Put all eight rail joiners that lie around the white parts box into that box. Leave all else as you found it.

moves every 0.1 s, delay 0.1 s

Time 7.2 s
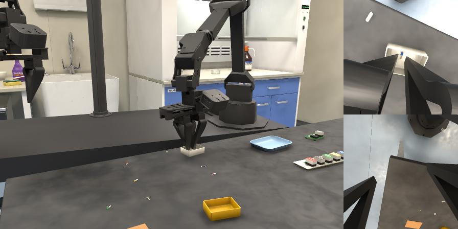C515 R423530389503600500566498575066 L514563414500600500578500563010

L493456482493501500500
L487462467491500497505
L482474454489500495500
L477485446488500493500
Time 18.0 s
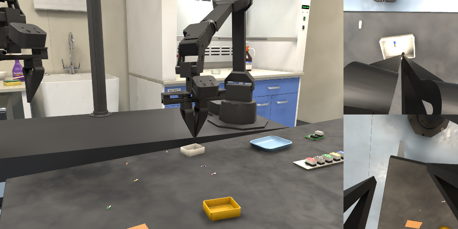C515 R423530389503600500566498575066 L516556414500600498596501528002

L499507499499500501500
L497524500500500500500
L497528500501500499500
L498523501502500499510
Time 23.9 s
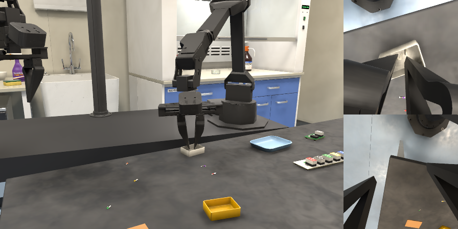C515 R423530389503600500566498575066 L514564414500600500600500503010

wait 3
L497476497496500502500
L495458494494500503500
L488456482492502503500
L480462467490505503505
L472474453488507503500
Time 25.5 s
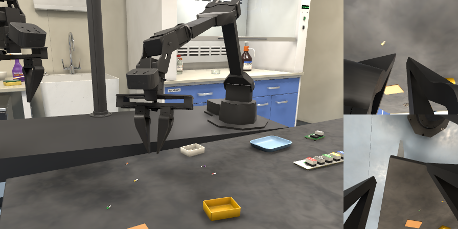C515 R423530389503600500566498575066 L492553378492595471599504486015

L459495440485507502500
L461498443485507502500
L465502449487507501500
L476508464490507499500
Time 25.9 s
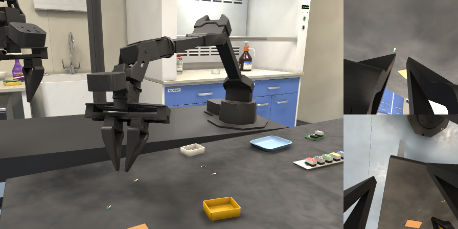C515 R423530389503600500566498575066 L482554361488591459598503479015

L486512480494507498500
L493508491
hold
hold
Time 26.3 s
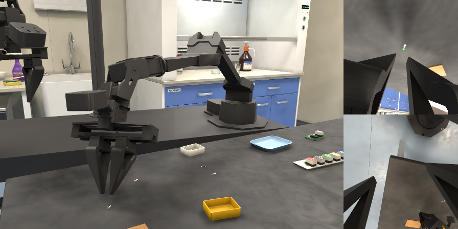C515 R423530389503600499566498575066 L476561353487588455596499472015

L496489497497501501500
L497489496
L499493492497499501500
L501498487497498501500
L502504488498497501500
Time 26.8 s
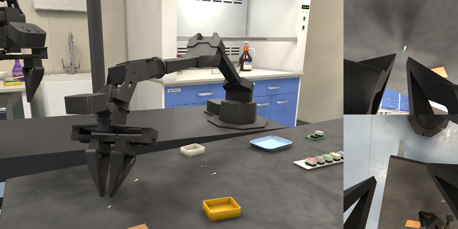C515 R423530389503600499566498575066 L476561353487588455596499471015

L503509491
L503507494499498501500
L502504496499499501500
hold
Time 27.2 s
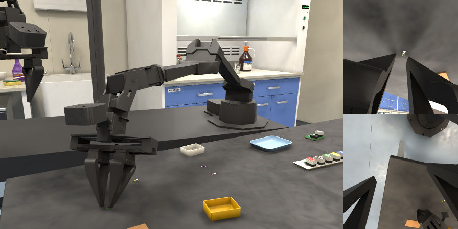C515 R423530389503600499566498575066 L476565351488588454596499473015

hold
L501481496497499502500
L499462495495500503500
L499457497
L499459500
L500474501496500502500
L500490502498500501500
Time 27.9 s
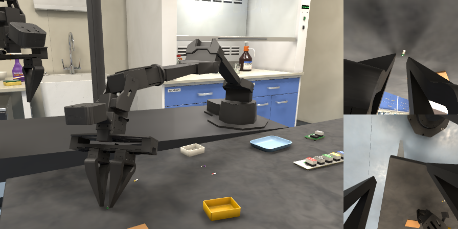C515 R423530389503600499566498575066 L476565351488588455596499473015

L499497500498500501500
L499501500499500501500
L499502500
hold
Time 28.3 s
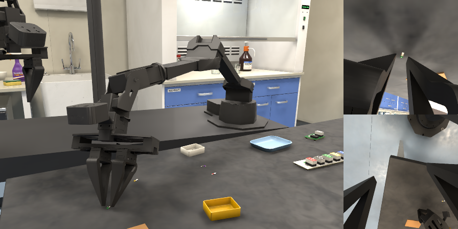C515 R423530389503600499566498575066 L477565352488588454596499473015

hold
L499502500500500500495
hold
L502502499500500500497
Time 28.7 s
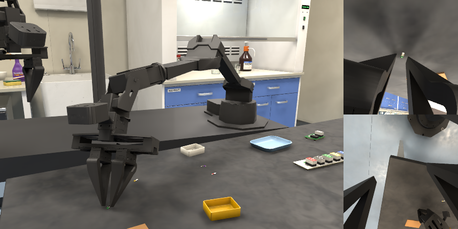C515 R423530389503600499566498575066 L476565352487588454596500473009

hold
L503502498500500500497
hold
hold
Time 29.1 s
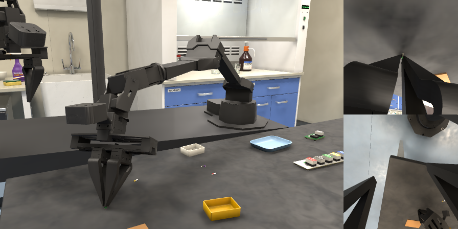C515 R423530389503600499566498575066 L476565352487588454596500473002

L502502499500500500505
hold
hold
hold
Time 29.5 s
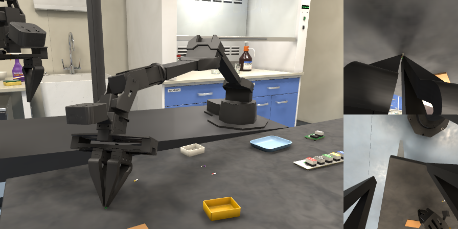C515 R423530389503600499566498575066 L476565352487588454596500473002

hold
L499480498498499501500
L497460497496500503500
L505441507497500503500
L514428519499500502500
L524425535502500502500
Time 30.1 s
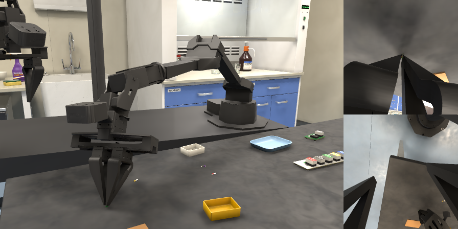C515 R423530389503600499566498575066 L477564353488588455596500473003

L533435548505500501500
L538454557508500500500
L540467562510500498500
L540474563510501498500
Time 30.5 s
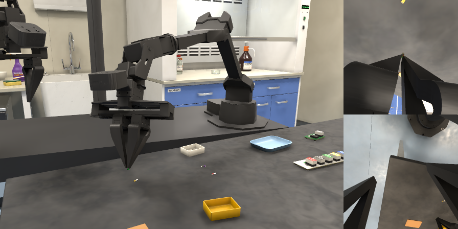C515 R423530389503600499566498575066 L484553364489592462596500473002

L540477564511501498500
L540481564511500498500
L540484564511500498500
L539488563511500498500
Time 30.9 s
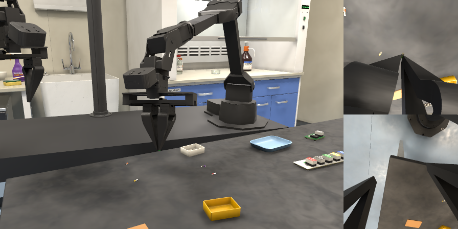C515 R423530389503600499566498575066 L496553384494597477596500472002

L537491559510500498500
L531494549508500499500
L524496537505500500500
L515494523
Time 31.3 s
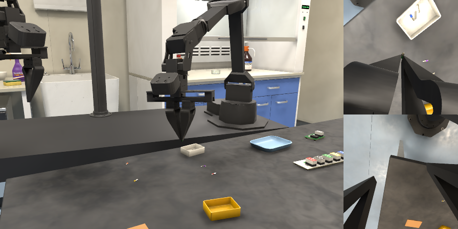C515 R423530389503600499566498575066 L508554404498600492596500472002

L508491511
hold
hold
L499505501499500501500
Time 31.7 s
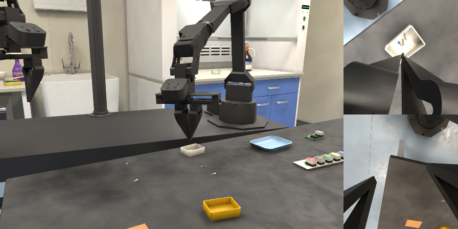C515 R423530389503600499566498575066 L513557412500600498596500472002

L499522503501500500500
L499525503
L499520503502500499510
L498509502500500500508
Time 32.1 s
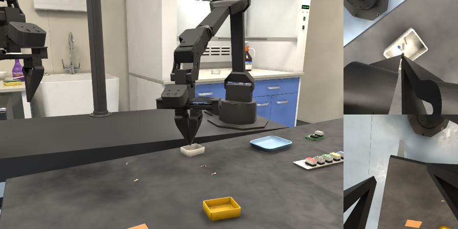C515 R423530389503600499566498575066 L513560413500600498596500472002

L498502501
hold
hold
hold
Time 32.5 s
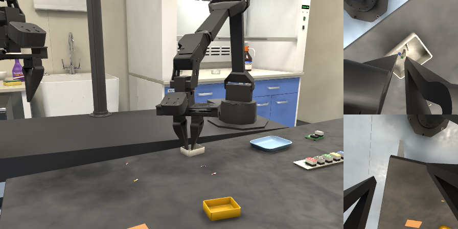C515 R423530389503600499566498575066 L513564413500600500596500472010

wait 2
L497476497497500502500
L494458494495500503500
L482456488496502502500
L467462482497504502508
L451474477498506501500
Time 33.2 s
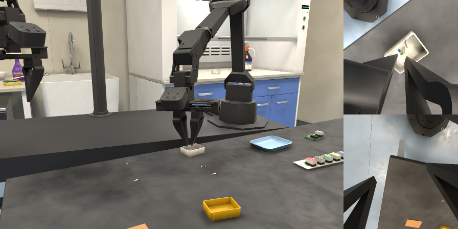C515 R423530389503600499566498575066 L512559413500600500596500471010

L440487474499507500500
L435493472499507500500
L434496472499508501500
L437499472499508501500
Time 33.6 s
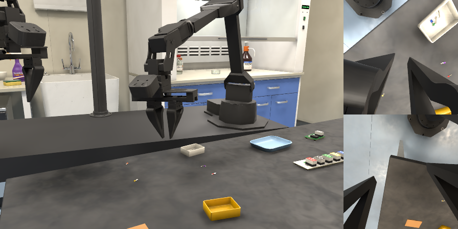C515 R423530389503600499566498575066 L496554405500600499594500465018

L443503474499508501500
L459510482499507500500
L477514490499506500500
L490510496
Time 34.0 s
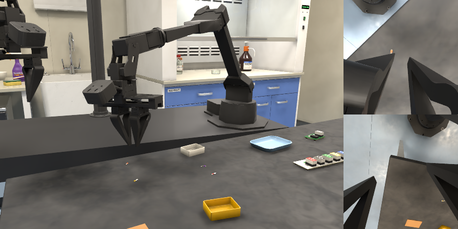C515 R423530389503600499566498575066 L481556398500600499591500459018

L495503497
L496497497
hold
L496495497499500501500
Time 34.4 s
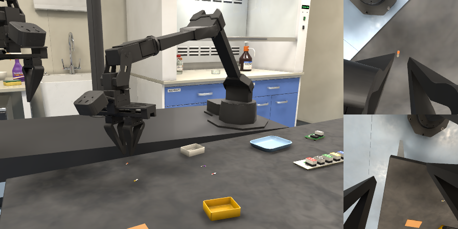C515 R423530389503600499566498575066 L477560397501600500590499456018

L494500495498494502500
L492506493498488502500
L493512494498487502500
L495514497499492501500
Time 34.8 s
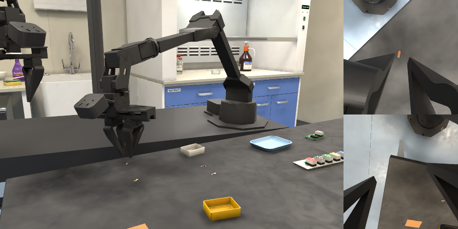C515 R423530389503600499566498575066 L477562396501600500592499460018

L496510499
hold
hold
L498502501500500500493
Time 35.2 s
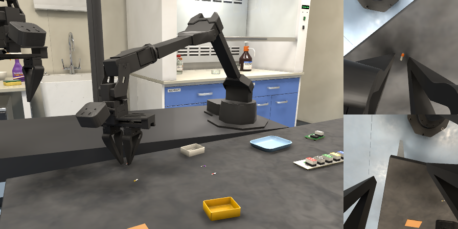C515 R423530389503600499566498575066 L476566396500600499594499466018

hold
hold
L501502499500499500496
hold
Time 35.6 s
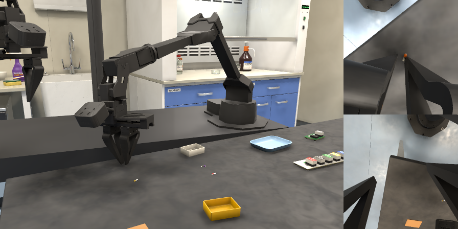C515 R423530389503600499566498575066 L475566396500600499594500466004

L502502499500499499497
hold
hold
L502502499
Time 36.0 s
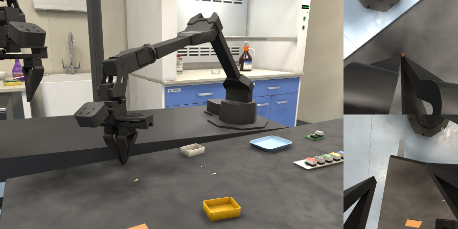C515 R423530389503600499566498575066 L475566396500600499594500467002

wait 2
L498478497497500502500
L498457497495500504500
L508445500495502504500
L521437504494503505500
L538443513494505505500
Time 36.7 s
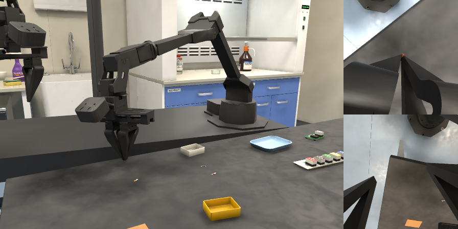C515 R423530389503600499566498575066 L476563397500600500594500466002

L552456521495505503500
L559468526495505503500
L563475528496505502500
L564481528496506502500
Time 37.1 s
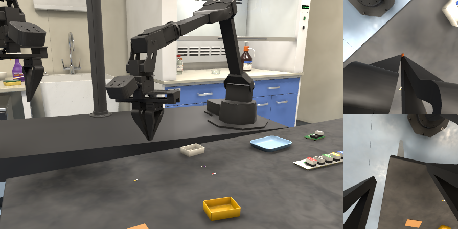C515 R423530389503600499566498575066 L492554404499600498592500460002

L562485527496506502500
L553491522496505502500
L541496517496503502500
L525496509
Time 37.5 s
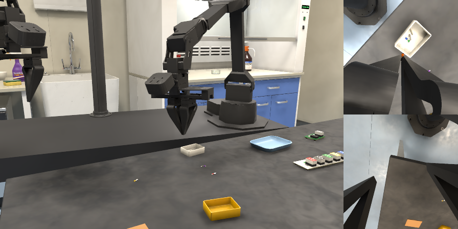C515 R423530389503600499566498575066 L510554413499600498589500454002

L513493504496501502500
hold
hold
L501507497498500501500
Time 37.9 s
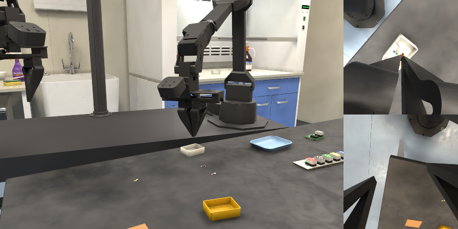C515 R423530389503600499566498575066 L515556415500600498588500453002

L501523496500500499500
L501526497501500499500
L502521498502500499510
L501510499500500500508
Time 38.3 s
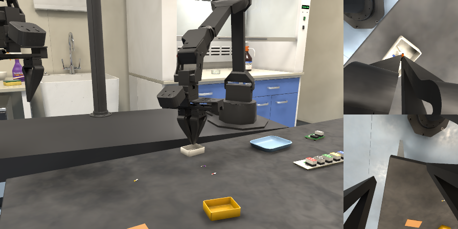C515 R423530389503600499566498575066 L515561415500600499588499453002

L501503499500500500500
hold
hold
hold
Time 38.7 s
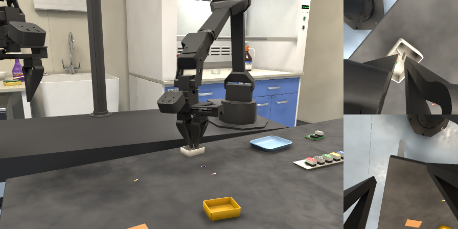C515 R423530389503600499566498575066 L515563415501600500588499453010

hold
L500476496497500502500
L498457492495500503500
L489455483495501502500
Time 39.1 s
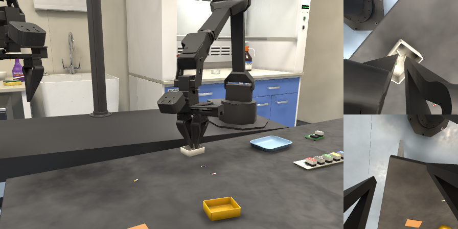C515 R423530389503600499566498575066 L516563415501600501588499453010

L477462471497503502508
L465476460498505501500
L458489452499506500500
L454495448499505501500
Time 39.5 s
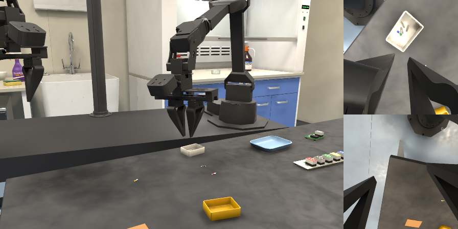C515 R423530389503600499566498575066 L509554407500600499587499450018

L453496446499505501500
L454497446498506501500
L454497446498506501500
L456499449498506501500
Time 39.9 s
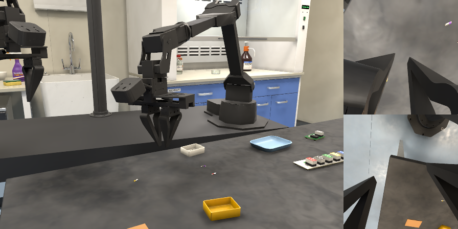C515 R423530389503600499566498575066 L495554390500600498584499446018

L460502454498505501500
L472509469499505500500
L485513484500504500500
L493509493
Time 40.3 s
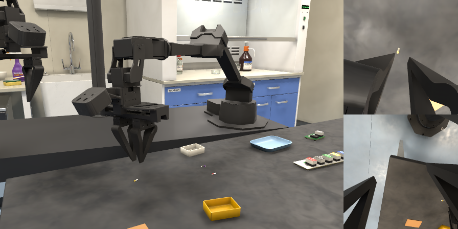C515 R423530389503600499566498575066 L485557377500600498581499442018

L497501497499502500500
hold
hold
L497501499499502501500
L497509500499503500500
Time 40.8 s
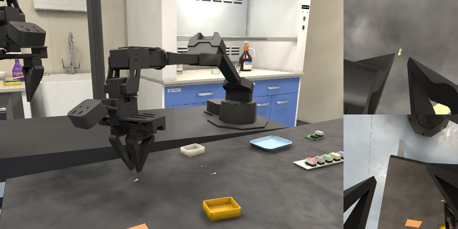C515 R423530389503600499566498575066 L484561376500600499580499440018

L497515500
L497516501500502500500
L497510500
hold
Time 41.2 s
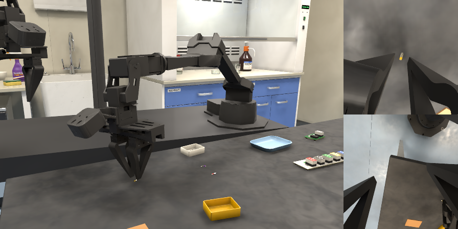C515 R423530389503600499566498575066 L484565377501600500579499439018

hold
L498501500499501500493
hold
L500501498499500500496
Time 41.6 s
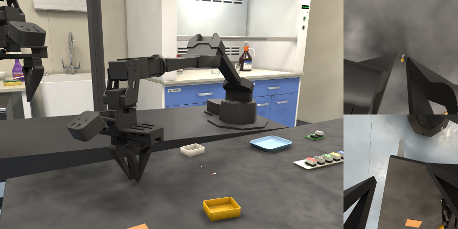C515 R423530389503600499566498575066 L484566377501600500579499438015

hold
L503501496499499500497
hold
hold
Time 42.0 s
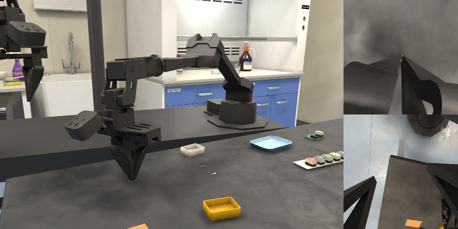C515 R423530389503600499566498575066 L483566377501600500578499437002

hold
L498479496496499502500
L496459498493500504500
L505446506493502505500
L517436517492504505500
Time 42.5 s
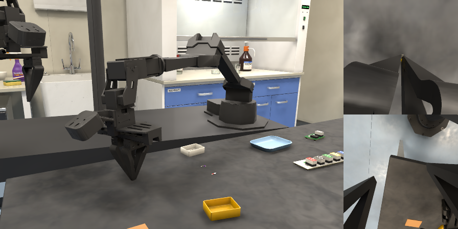C515 R423530389503600499566498575066 L483565378501600500578499438002

L530438531493507504500
L542450543494508503500
L549464552495509502500
L551473556496509502500
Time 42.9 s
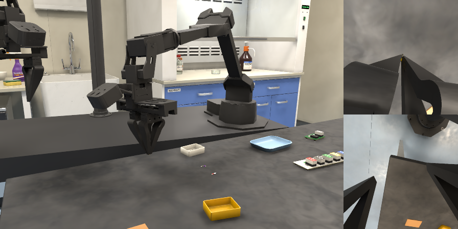C515 R423530389503600499566498575066 L492555388499600498573499432002

L551479556496510502500
L548484554496509502500
L541491546496508502500
L532495535496506502500
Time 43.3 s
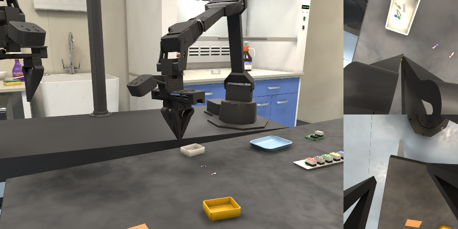C515 R423530389503600499566498575066 L506554404500600498566499425002

L520495521496504502500
hold
hold
hold
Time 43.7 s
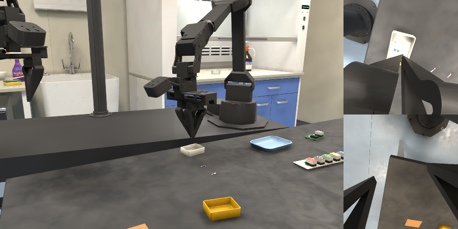C515 R423530389503600499566498575066 L514556414500600498562499422002

L499506498499500501500
L497522499501500500500
L497525500501500499500
L498521501501500499510
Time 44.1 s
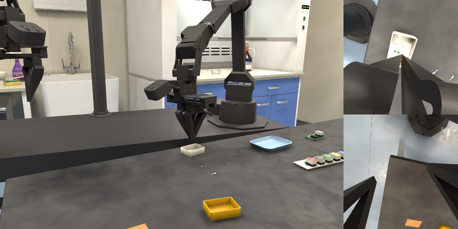C515 R423530389503600499566498575066 L514558414499600498562499422002

L498509501500500500508
L498503500
hold
hold
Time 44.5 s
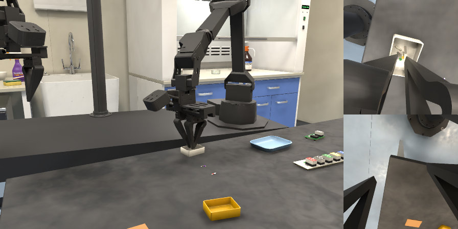C515 R423530389503600499566498575066 L514563414500600499562499422010

hold
L497476497497500502500
L496457492495501503500
L502454478496503502500
L510461461497506501508
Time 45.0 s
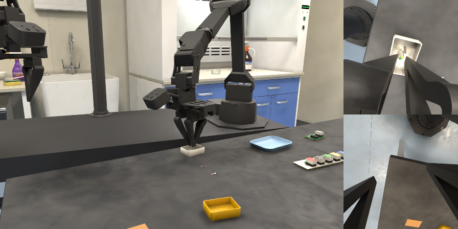C515 R423530389503600499566498575066 L514562414501600501562500422010

L518476445499507500500
L523491434500508500500
L524501431500508500500
L523507434499507500500
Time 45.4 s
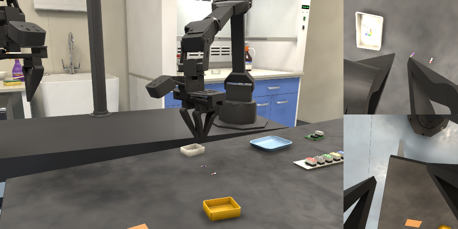C515 R423530389503600499566498575066 L518554398500600500554499416018

L517512453499506500500
L510515473499505500500
L504510488
L501503493
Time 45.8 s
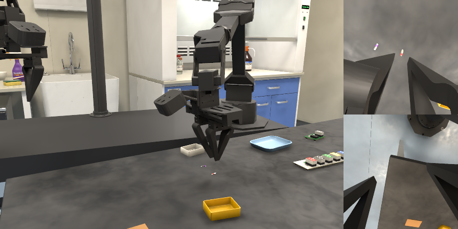C515 R423530389503600499566498575066 L523559386501600501548500412018

L500497494498501501500
hold
hold
L498503494498496501500
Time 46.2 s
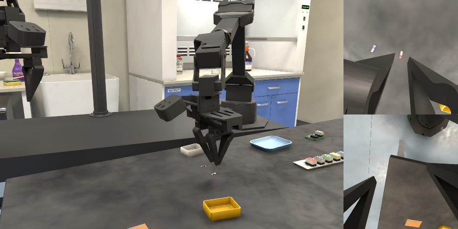C515 R423530389503600499566498575066 L523561385501600501547500412018

L496512494498493501500
L496516495498493501500
L496516497
L497510499
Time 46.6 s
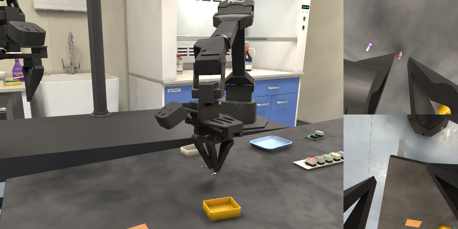C515 R423530389503600499566498575066 L523564384501600500552500414018

hold
hold
L497502500499499500493
hold
L498502499499499500493
